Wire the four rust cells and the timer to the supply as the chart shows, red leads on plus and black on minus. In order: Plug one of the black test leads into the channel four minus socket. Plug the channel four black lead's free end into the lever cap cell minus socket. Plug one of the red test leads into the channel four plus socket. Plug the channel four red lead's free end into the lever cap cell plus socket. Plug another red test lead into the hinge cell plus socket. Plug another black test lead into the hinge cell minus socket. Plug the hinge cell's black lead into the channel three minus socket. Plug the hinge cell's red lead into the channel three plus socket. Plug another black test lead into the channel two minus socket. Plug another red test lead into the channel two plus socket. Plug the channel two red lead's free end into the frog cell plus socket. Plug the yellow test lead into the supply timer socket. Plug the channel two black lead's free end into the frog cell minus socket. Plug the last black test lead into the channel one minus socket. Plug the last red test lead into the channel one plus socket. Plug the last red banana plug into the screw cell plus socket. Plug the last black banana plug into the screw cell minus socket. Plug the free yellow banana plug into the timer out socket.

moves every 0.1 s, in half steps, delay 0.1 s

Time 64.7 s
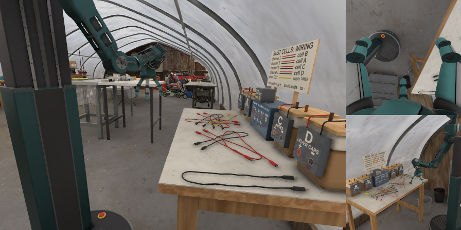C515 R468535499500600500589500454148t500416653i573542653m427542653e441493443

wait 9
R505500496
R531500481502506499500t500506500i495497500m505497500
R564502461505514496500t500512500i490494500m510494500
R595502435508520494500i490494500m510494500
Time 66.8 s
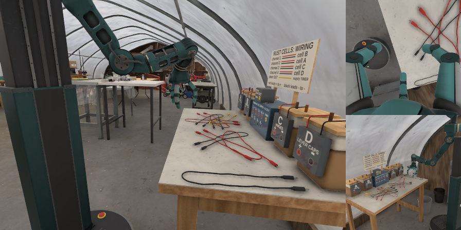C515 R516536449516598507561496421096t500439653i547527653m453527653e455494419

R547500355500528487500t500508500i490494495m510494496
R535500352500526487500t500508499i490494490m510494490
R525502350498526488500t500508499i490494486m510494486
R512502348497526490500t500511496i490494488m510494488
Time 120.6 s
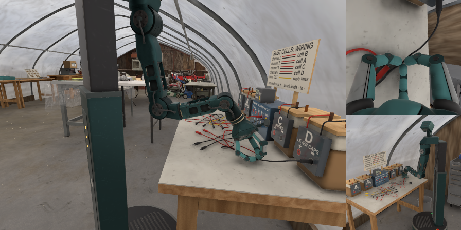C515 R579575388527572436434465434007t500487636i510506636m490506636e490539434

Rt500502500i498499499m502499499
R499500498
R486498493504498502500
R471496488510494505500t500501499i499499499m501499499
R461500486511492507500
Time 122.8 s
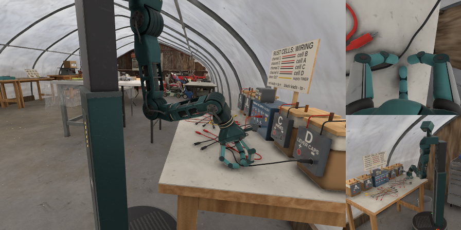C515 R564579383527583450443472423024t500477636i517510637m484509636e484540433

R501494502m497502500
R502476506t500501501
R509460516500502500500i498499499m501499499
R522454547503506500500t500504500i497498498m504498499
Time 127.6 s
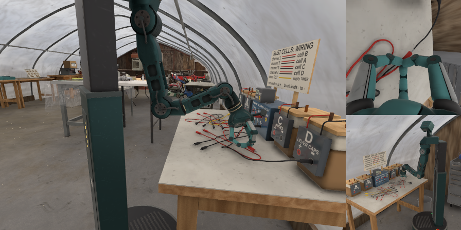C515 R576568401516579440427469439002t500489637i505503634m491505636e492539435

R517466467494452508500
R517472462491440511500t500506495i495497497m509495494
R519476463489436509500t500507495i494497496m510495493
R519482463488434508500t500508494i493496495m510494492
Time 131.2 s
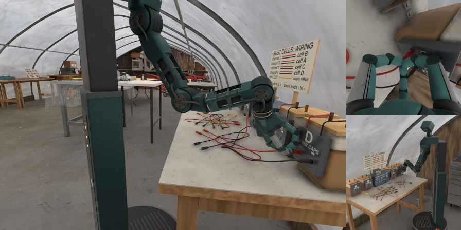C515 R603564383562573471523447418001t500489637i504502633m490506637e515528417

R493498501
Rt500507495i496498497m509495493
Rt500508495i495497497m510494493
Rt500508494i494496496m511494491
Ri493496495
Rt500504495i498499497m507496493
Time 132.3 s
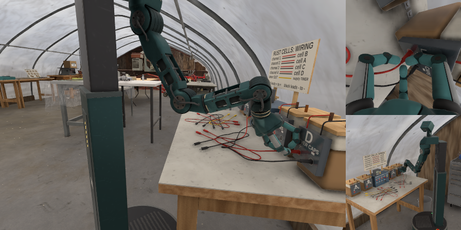C515 R602564383562572470523447418018t500481637i514508635m485508635e514528417

hold
R498498501
R488480505
R478462511
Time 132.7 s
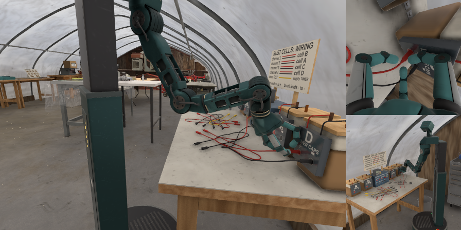C515 R601563384562572470523447418025t500479636i518510636m482510637e514529417

R475458514
R478464514
R488480508
hold
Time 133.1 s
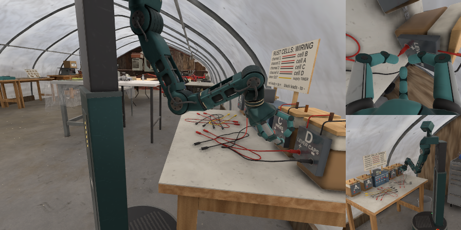C515 R596555386563572470523447418025t500479636i518510636m482510637e511530418

hold
hold
B499500500
B490500500
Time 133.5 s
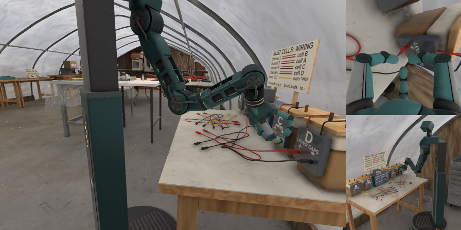C515 R596554386562572470523447418025t500479636i518510636m482510637e512530418

B475500500
B461500500
B454500500
B456500501
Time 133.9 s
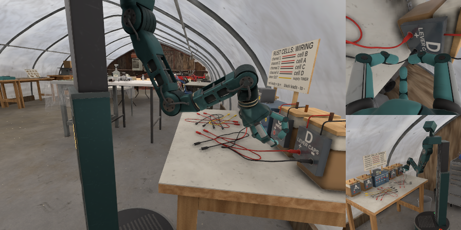C515 R587555380562572470523447419025t500479636i518510636m482510637e503530413

R498500501 B465500501
B481500500
hold
hold
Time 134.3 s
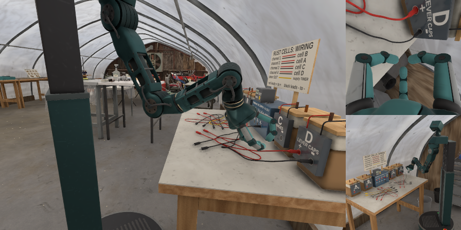C515 R574554373563572471523447418025t500479636i518510636m482510637e490530405

hold
hold
hold
hold
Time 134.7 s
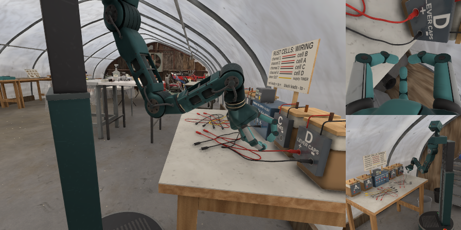C515 R576554374562572470523447418025t500479636i518510636m482510637e491530405

hold
hold
R500494500
R499480498e500482500
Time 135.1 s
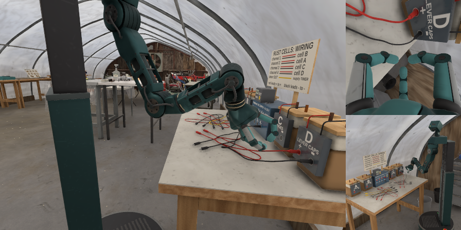C515 R576555374562572470523447418025t500479636i518510636m482510637e491530405

R499464498e500464500
R500454500e500456500
R500452503e502456499
R501454502e502458499
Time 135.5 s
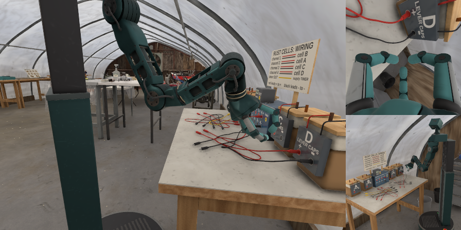C515 R576546373563572470523447418025t500479636i518510636m482510637e491524405

R500464500e498460501
R499480498e496470501
hold
hold
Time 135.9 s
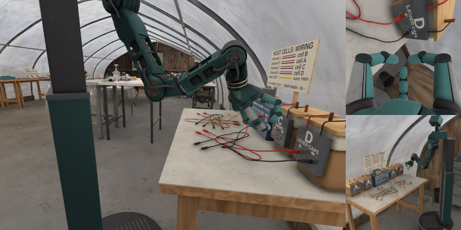C515 R576539373562572470523447418025t500479636i518510636m482510637e491515405

R501500502
hold
hold
R496502514500494500500
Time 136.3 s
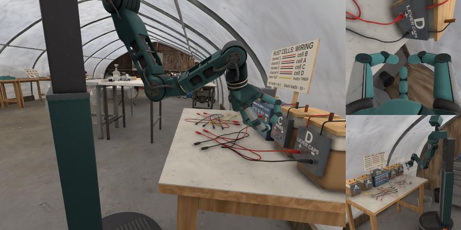C515 R576540373562572470523447418025t500479636i518510636m482510637e491515405

R487510534498482501500
R481518561496466498500
R475524582492452491500
R472526590487444488500
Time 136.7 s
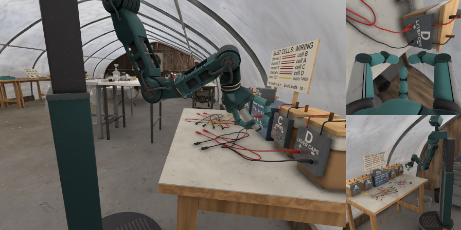C515 R573542383568571481537445425025t500479636i518510636m482510637e487517408

R472526587481438487500
R475524579478438490500
R479522571477438491500
R480522567474438494500
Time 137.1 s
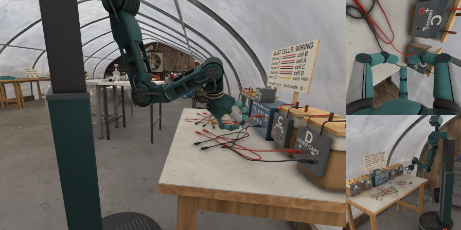C515 R567548403577563505559432457025t500479636i518510636m482510637e477522416

R481520561472440495500
R480518557471440496500
R481518555469440498500
R481518555470440499500
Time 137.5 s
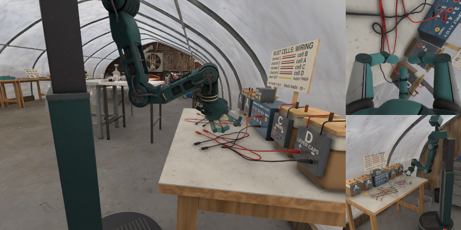C515 R563552417572564526566425504025t500479636i518510636m482510637e473523419

R480518554470440502500
R482518552471440503500
R482518552473440505500
R481518555474438506500
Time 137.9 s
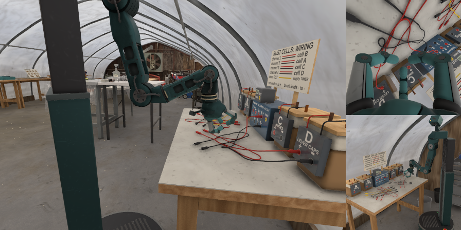C515 R558557429555573541554431549025t500479636i518510636m482510637e473524422

R480518559477438509500
R479520562478438511500
R478522566479438513500
R474526572483442517500
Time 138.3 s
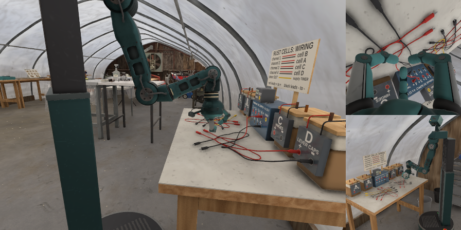C515 R552561442528584547527446580025t500479636i518510636m482510637e477523426

R475530576486446520500
R482534562490460522500
R488534542492480525500
R494526521496494520500
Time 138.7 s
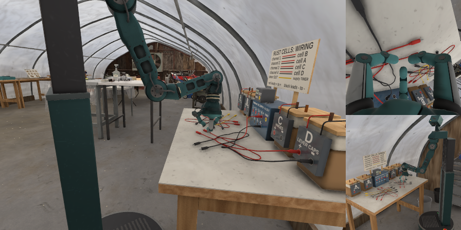C515 R547569457498590543505457590025t500479636i518510636m482510637e484520432

R498514507498498510500
R498504501500500503500
hold
hold
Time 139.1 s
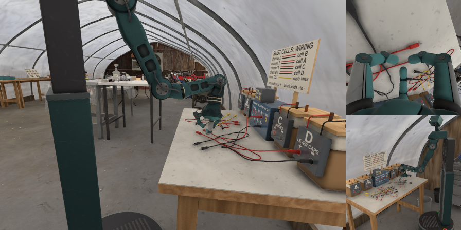C515 R546571459491591541506459591025t500479636i518510636m482510637e489518434

hold
R498502501
R486512514501502502500
R474522528501502504500
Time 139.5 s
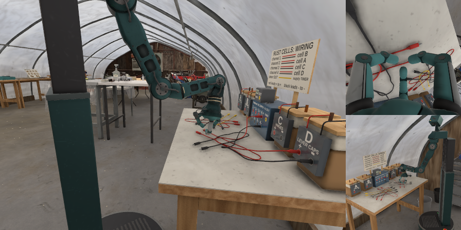C515 R546572459491591541507459591025t500479636i518510636m482510637e489518434

R469524532502504509500
R473524531502506512500
R484524519500506516500
R497520505497504521500
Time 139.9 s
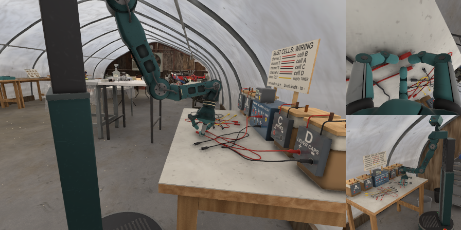C515 R539577466486589543513459590025t500479636i518510636m482510637e487519436

R503514500492506528500
R503512500489506533500t500499501
R501512502489506536500t500499502m501500500
R498510501494504526500t500504502i496498500m504497500
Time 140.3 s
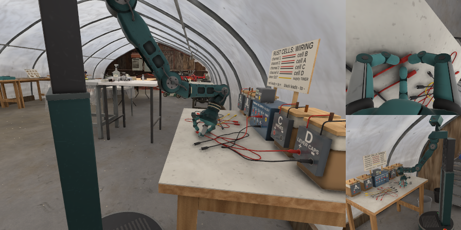C515 R540580466468587538525469592023t500481635i518510636m482510637e499512440

R496506501498502510500
Ri496498500m504498500
Rt500504500i496498500m504498500
R496506501500500503500t500504500i496498500m504498500
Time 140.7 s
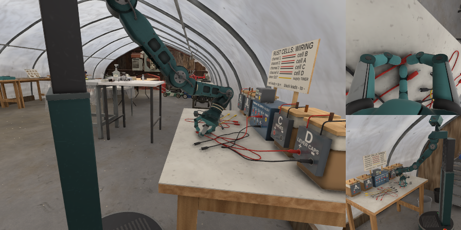C515 R539580466462585536528473592015t500485637i514508636m486508636e506506442

Rt500504500i496498500m504498500
Rt500502500i499500500m504498501
Rt500501499i498499499m502499499
Rt500504497i495497497m505497497
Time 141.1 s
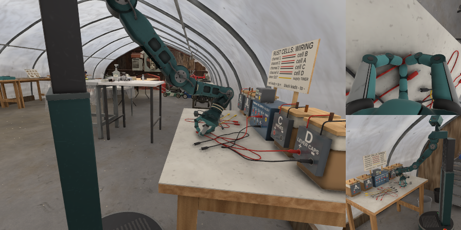C515 R539580466462585536529473592009t500488637i512507636m489506637e507506442

Ri494497497m505497496
R496502498503498492500t500505497i494497497m506497496
R496498498507496478500t500505496m506496495
R496494498510494468500t500506496i495497498m507496495
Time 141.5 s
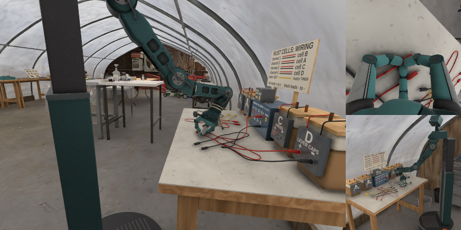C515 R539580466466586538526470592006t500489637i508505634m489506637e504508441

R494490500511492467500t500506496i496497498m508496494
R496482498512492468500
R499470498515492471500t500507496i496498498m509495494
R500462500516494476500t500506497i497498499m507496495
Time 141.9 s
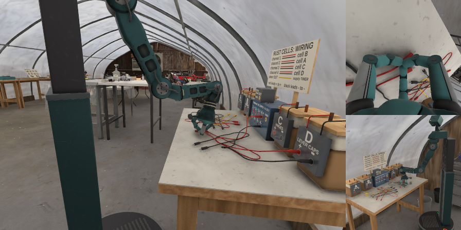C515 R539577466485589544513457590002t500490636i506503633m490506636e489518437

R499462498514494480500
R499472498511496488500t500506496m508496494
R500488500505498496500
hold
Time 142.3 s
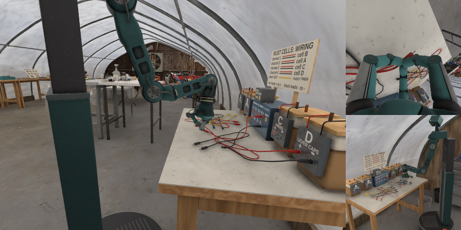C515 R539570466494585552503448586002t500490637i506503633m490506636e481521433

hold
hold
hold
R510486494502506493500
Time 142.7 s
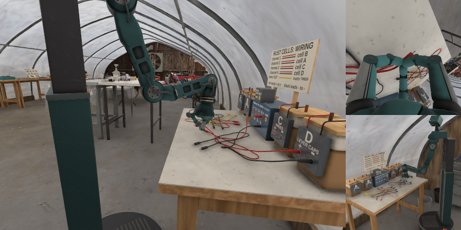C515 R539570466494585552503448586002t500490637i506503633m490506637e481521433

R524476485505516488500
R537478476507536489500
R549484471508552494500
R552488472512560498500
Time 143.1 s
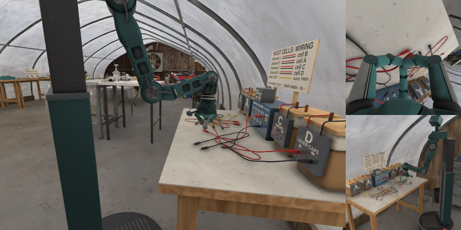C515 R546566462511583554516445582002t500490637i506503633m490506637e480522431

R549492474516562500500
R545494475515562503500
R542494475517562504500
R540494476518562509500t500507495i496497497m509495493
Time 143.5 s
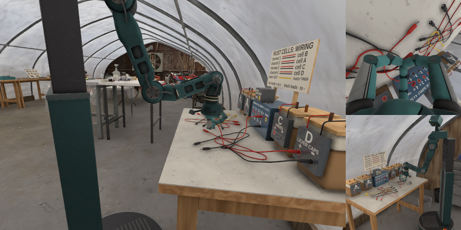C515 R558563456535578552551437559002t500490637i506503633m490506637e482521429

R539494478519562510500t500506496i497498498m508495494
R539494478519560513500t500507495i496497497m509495493
R539496478519560516500t500506496i497498498m508495494
R540494476518560518500t500507495i496497497m509495493
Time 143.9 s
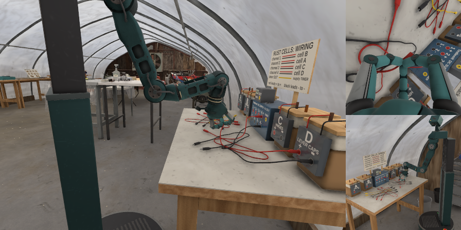C515 R567562451551575542575437520002t500490637i506503633m490506637e485520427

R540494476515558521500t500508495i495497497m510494493
R540494473515558521500t500509494i494496496m511494492
R542494472513558518500
R542494472512560511500
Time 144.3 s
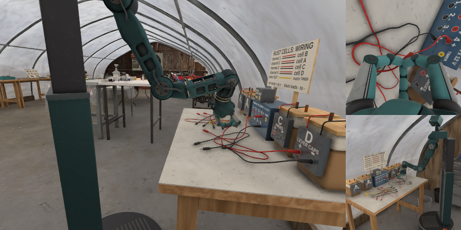C515 R576561445555579527583450476001t500490637i505503634m490505637e492517425

R542496472511564501500t500508495i495497497m509495493
R542500469512564495500t500507495i496498497
R544504468510564494500
R549510468510562494500t500508494i495497496m510494492
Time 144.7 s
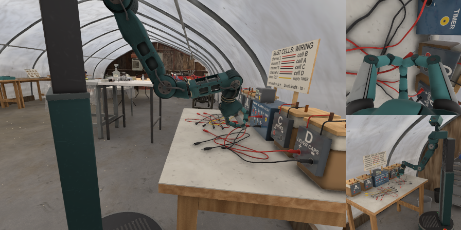C515 R586561438562578506562455436001t500490637i505503634m491505637e495515425

R553518473509556492500t500509494i494496496m511494492
R554518480505540493500i493496495m512493491
R551514488502526496500
R536508496500512497500t500510493
